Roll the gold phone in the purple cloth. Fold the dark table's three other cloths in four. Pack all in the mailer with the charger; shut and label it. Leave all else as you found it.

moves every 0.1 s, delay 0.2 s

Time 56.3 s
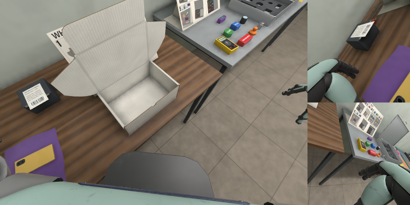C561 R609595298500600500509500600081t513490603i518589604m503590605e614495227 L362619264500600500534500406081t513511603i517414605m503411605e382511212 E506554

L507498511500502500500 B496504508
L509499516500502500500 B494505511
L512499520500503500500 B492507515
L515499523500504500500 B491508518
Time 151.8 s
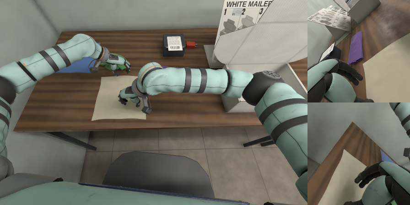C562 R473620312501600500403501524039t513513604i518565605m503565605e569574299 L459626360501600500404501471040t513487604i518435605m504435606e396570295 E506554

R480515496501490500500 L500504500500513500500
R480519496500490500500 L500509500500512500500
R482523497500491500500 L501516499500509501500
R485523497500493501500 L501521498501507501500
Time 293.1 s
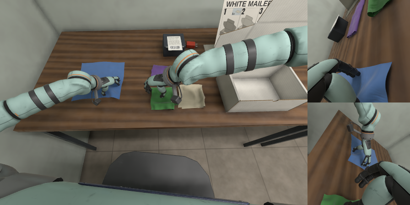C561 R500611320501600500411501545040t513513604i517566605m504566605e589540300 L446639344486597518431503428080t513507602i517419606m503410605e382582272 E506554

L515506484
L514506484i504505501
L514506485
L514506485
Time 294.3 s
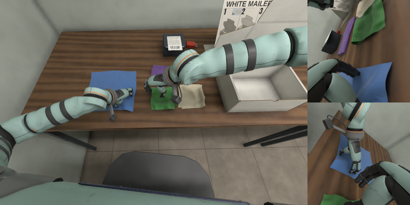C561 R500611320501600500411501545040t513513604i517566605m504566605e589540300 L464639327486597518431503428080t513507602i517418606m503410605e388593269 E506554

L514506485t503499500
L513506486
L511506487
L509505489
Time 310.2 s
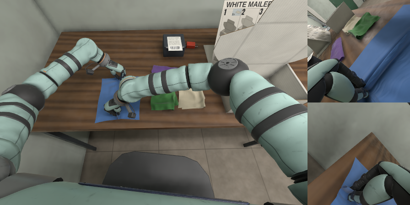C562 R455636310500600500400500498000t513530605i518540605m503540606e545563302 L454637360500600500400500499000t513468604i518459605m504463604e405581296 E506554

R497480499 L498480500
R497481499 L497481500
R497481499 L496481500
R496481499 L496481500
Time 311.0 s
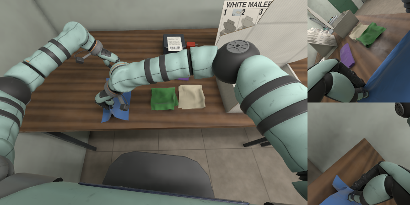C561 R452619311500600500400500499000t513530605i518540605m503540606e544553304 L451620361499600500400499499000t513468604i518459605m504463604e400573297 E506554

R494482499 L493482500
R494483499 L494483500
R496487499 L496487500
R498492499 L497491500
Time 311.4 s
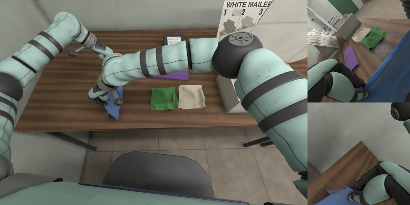C561 R449612311500600500400500499000t513530605i518540605m503540606e542549304 L448612361500600500400500499000t513468604i518459605m504463604e397569297 E506554

R499495499
hold
R501499498
hold
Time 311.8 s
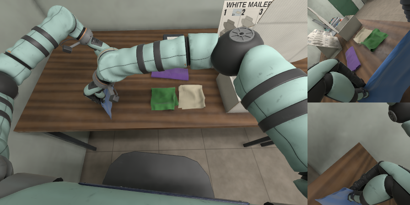C561 R448610311500600500400500499000t513530605i518540605m503540606e541548303 L447610362500600500400500499000t513468604i518459605m504463604e397568297 E506554

hold
hold
hold
hold
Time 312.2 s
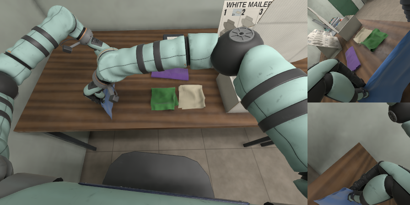C561 R448610311500600500400500499000t513530605i518540605m503540606e541548303 L447610362500600500400500499000t513468604i518459605m504463604e397568297 E506554

hold
hold
hold
hold
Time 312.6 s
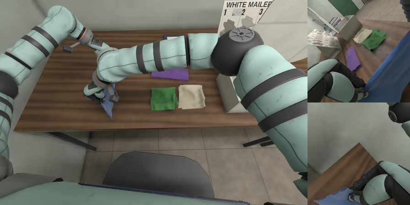C561 R448610311500600500400500499000t513530605i518540605m503540606e541548303 L447610362500600500400500499000t513468604i518459605m504463604e397568297 E506554

hold
hold
hold
hold
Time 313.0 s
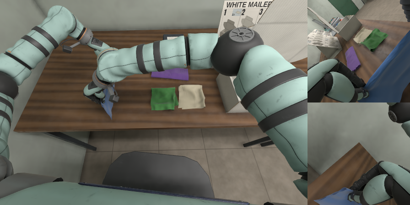C561 R448610311500600500400500499000t513530605i518540605m503540606e541548303 L447610362500600500400500499000t513468604i518459605m504463604e397568297 E506554

hold
R503500498 L503499499
R506501498 L506501499
R511504498e507499502 L511503499500499499500
R515507499501499499500 L515505499
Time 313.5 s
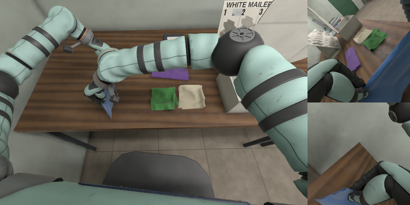C561 R449611311500600500400500499000t513530605i518540605m503540606e542548304 L448611362500600500400500499000t513468604i518459605m504463604e398569297 E506554

R516508499 L516507499
R516509498500500500500 L516509499
R516510498 L516510499
R515510499 L515510499
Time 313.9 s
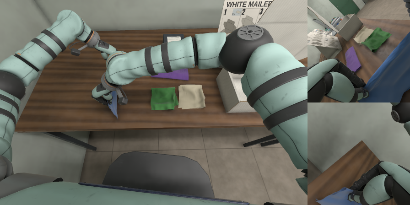C562 R455615311500600500400500498000t513530605i518540605m503540606e547548305 L454615362501600500400501498000t513468604i518459605m504463604e401571298 E506554

R514511498 L514510499
R515512498 L514511499
R515512499 L514511499
R515511499 L515511499
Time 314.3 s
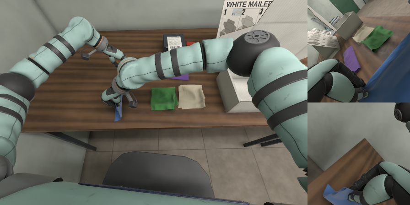C562 R461620311500600500400500498000t513530605i518540605m503540606e553551305 L460620362501600500400501498000t513468604i518459605m504463604e404575299 E506554

R515510498 L515511499
R515511498 L515511499
R515511499 L515510499
R515511498 L515510499
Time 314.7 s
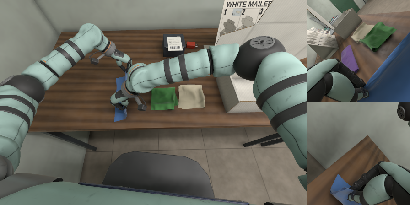C562 R467626311500600500400500498000t513530605i518540605m503540606e558554305 L467626362501600500400501499000t513468604i518459605m504463604e409578300 E506554

R515510499 L515510499
R515510498 L515510498
R515511498 L515510499
R515511499 L515510499
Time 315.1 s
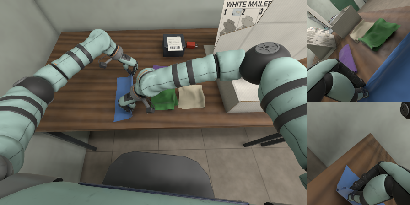C562 R474631311500600500400500498000t513530605i518540605m503540606e563558304 L473631362501600500400501498000t513468604i518459605m504463604e414581301 E506554

R515509499 L515509499
R515508499 L515507499
R511505498 L511505499
R507502498 L507502499
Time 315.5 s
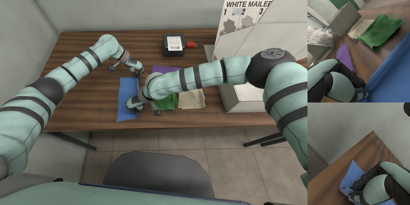C562 R480636311500600500400500498000t513530605i518540605m503540606e568561303 L479636362501600500400501498000t513468604i518459605m504463604e419583302 E506554

R504501498
L501499499
hold
hold
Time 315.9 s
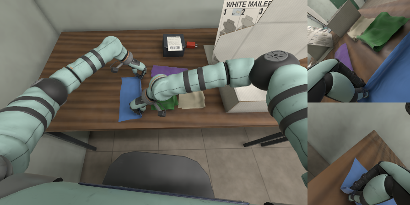C562 R482637311500600500400500498000t513530605i518540605m503540606e570561303 L481637362501600500400501498000t513468604i518459605m504463604e420584303 E506554

R502498499t505537479 L503498499
R504498499t503528487i497485492m501494495 L505498499t503475488i498515492m500503497
R506499498t501507496i499502499m500507499 L505498499t501495497i500498499m500490501
R506499498t500492499i500515500m500519501 L505498499t500509500i500485501m500483502
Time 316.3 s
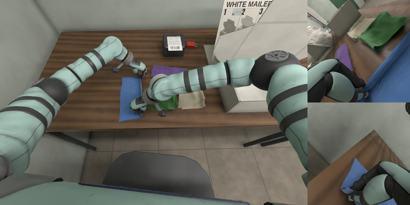C562 R483637311500600500400500498000t513530605i518540605m503540606e571561303 L482637362501600500400501498000t513468604i518458605m504463604e421584303 E506554

R505498499t500489500i500518501m500516500 L505498499t500513501i499485500m500485501
R505498499t500487501i499517500m500514500 L505498499t500515501i499484499m500485500
R506499498t500493500i499508500m500505499 L505498498t500508500i500493499m500493499
R506499498t500498500i500501500m500501500 L505499498t500502500i500498500m500496500
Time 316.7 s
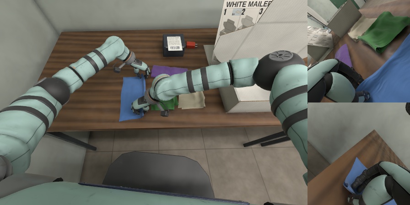C562 R485637311500600500400500498021t513523605i518557606m503557606e573561303 L484637362501600500400501498019t513477605i517444605m503446605e423584303 E506554

R505498499m500499500 L505499499
R505498499 L505498499
Ri500499500 Li500501500
hold
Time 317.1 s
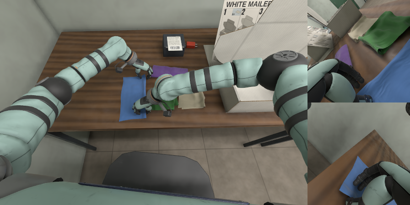C562 R487637311500600500400500498025t513521605i518558606m503558606e575561302 L486637362501600500400501498025t513479605i517442605m503442605e424584304 E506554

hold
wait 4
R500492499t500495500i500505500m500505500 L501492499t500505500i500494500m500495500
R501485498t500492500i500508500m500508500 L502485499t500508500i500492500m500492500
R503478498500501500500t500493500e504482502 L502477499
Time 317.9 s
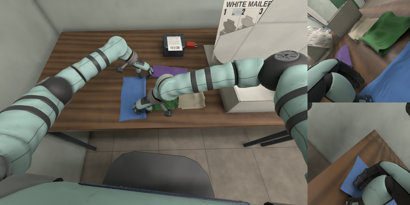C562 R487637311500600500400500498025t513521605i518558606m503558606e575560302 L486637362501600500400501498025t513479605i518442605m503442605e424583304 E506554

R505473499500502500500 L501472498500498500500
R505477501500506500500 L496476496500494501500
R504484504500511500500 L491482493500490501500e478492497
R503488507500514500500 L484486490500488500500
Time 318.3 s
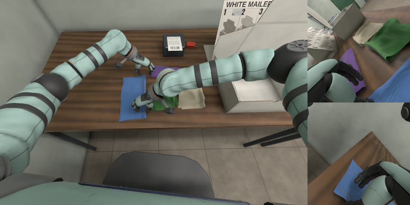C562 R489628312500600500400500501039t513514605i518565606m503566606e577552303 L487627362500600500400500496040t513487605i518434605m503434605e419580304 E506554

R503490509500515500500 L478488487500488500500
R503491510500514500500 L475489486500487500500
R502493510500514500500 L475492485499487500500
R501495511500514500500 L479495486499488500500
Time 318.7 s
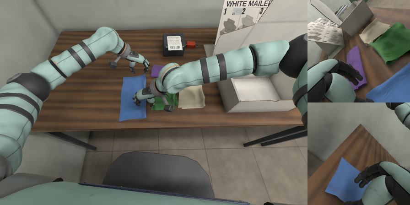C562 R490622315500600500403500522040t513513605i518565606m503566606e580549302 L479621357499600501402500478040t513487605i518434605m503434605e405576299 E506554

R500497511500514500500 L483497487500488500500
R500499509500513500500 L485498488500487500500
R500499509501513500500 L487498489500487500500
R500498509501513500500 L489498489500486500500
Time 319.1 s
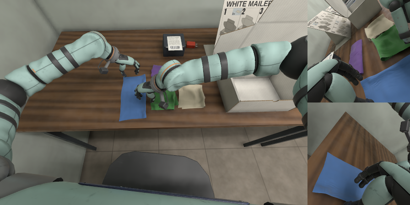C562 R490621320500600499409501542040t513513605i518565606m503566606e580552303 L469620352499600500409500459040t513487605i518434605m503434605e395574292 E506554

R500499508500513500500 L489499489500486500500
R499499509500513500500 L489499489500486500500
R499498509501513500500 L490498489500486500500
R499498509501513500500 L491499489500486500500
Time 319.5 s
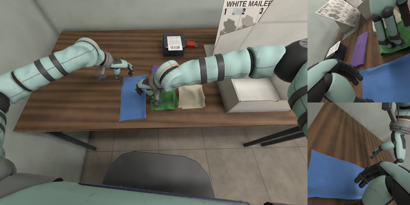C562 R490621325500600499420501560040t513513605i518565606m503566606e578554303 L464620347500600500420500440040t513487605i518434605m503434605e388573287 E506554

R499499509500513500500 L491500489500486500500
R498499509500513500500 L492499489500486500500
R498498509501513500500 L493499489500486500500
R498498509501513500500 L494500489500487500500
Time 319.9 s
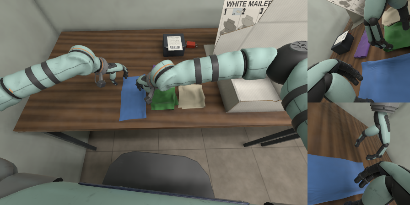C562 R489621330500600499434501575040t513513605i518565606m503566606e575556303 L460620343500600501435500424040t513487605i518434605m503434605e384573282 E506554

R498499509500513500500 L495500489500487500500
R497499508500512500500 L496500489500487501500
R497498507501511500500 L497499490500488501500
R498498505501508500500 L499499493500491500500
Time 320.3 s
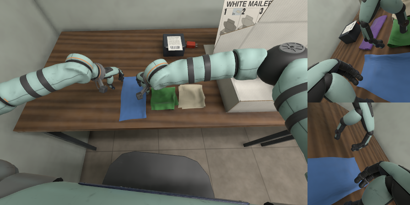C562 R488621334500600499450501586040t513513605i518565606m503566606e570557304 L457621338500600501452501413040t513487605i518434605m503434605e382574278 E506554

R499498503500505500500 L500499496500495500500
L501499497
L501499498500499500500
R501499499
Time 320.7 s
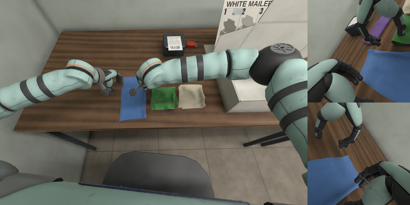C562 R486621336500600499459501591040t513513605i518566606m503566606e568558304 L456621336500600501462500408040t513487605i518434605m503434605e382575277 E506554

hold
hold
hold
R500504498 L503504499500499500500
R500512498 L507512498500498500500
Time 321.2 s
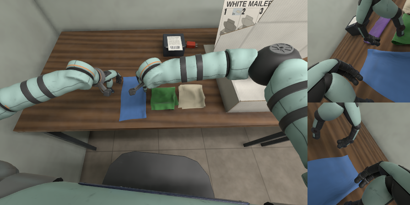C562 R486621336500600499459501591040t513513605i518565606m503566606e568558304 L456621336500600500463500407040t513487605i518434605m503434605e382575277 E506554

R499522498501501501500e494514497 L512522496499496500500
R498528499 L515529496500494500500
R498524498 L513524497500495500500
R499516498 L508516497500497500500
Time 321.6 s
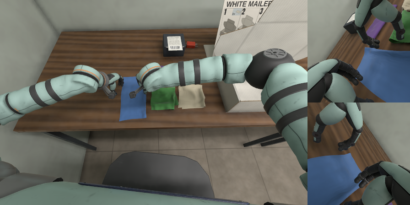C561 R486631336500600500460500592040t513513605i518566606m503566606e566564303 L460631335500600500468500405040t513487605i518434605m503434605e387584278 E506554

R500507498 L504507498
L502501498
hold
hold
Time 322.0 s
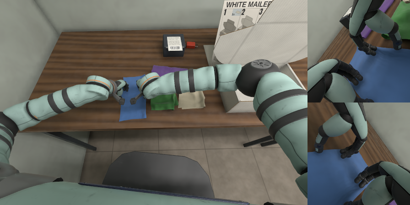C561 R485636336500600500460500592040t513513605i518566606m503566606e564567302 L462636335500600500471500404040t513487605i518434605m503434605e390588277 E506554

hold
hold
hold
R501498500
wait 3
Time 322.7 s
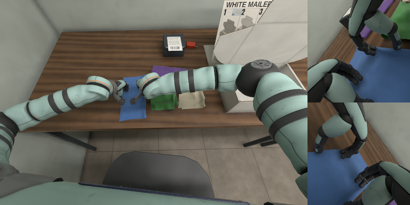C561 R485636336500600500460500592040t513513605i518566606m503566606e564567302 L462636335500600500471500404040t513487605i518434605m503434605e390588277 E506554

R501501499 L501500499
R501504499 L501503499500499501500
R501504498 L501505499
R501503498 L501503499
R500503499 L501501499
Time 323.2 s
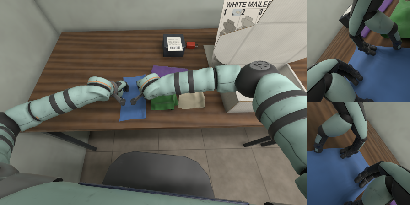C561 R485637336500600500460500592040t513513605i518566606m503566606e564568302 L462638335499600500472499404040t513487605i518434605m503434605e390589277 E506554

R500501499
L501499499
R501499499 L501500499
R501500499
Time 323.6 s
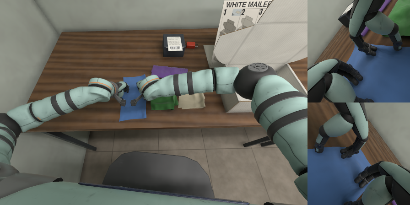C561 R485639336500600500460500592040t513513605i518566606m503566606e564569302 L462638335499600500472499404040t513487605i518434605m503434605e391589277 E506554

R501500499 L501500499
R501500499
R501501499 L501500499
L501501500
hold
